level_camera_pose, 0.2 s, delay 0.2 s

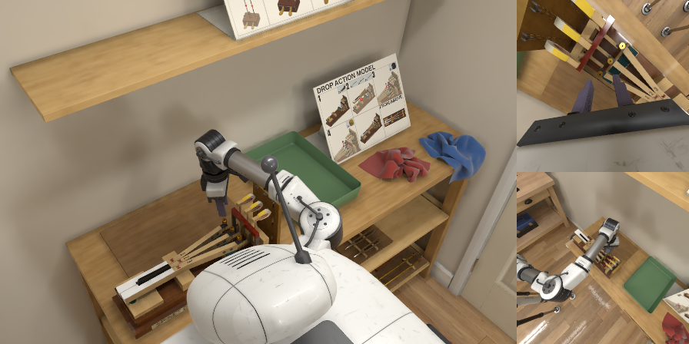R -89 1036 963, 10 99 -2, -5 -1 -100, 36. Base. Camera 2093, 1 68 73, 100 -1 0
R478759491510599498495499400036 B500500500

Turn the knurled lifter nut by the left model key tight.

R480749489530595504517499402036
